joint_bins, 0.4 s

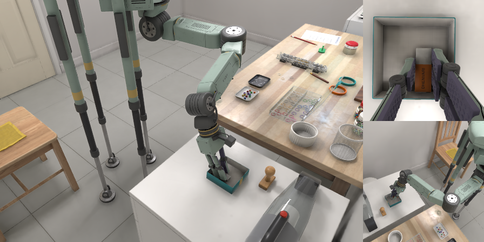R joints 31 92 98 92 113 78 -82, 422 -604 30, 29 -29 -91, -71 -71 0, 21. Torso joints 579. Camera 250 -1193 738, 5 77 -64, 100 -8 -1

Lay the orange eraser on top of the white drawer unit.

124 137 119 132 118 136 132 40 128
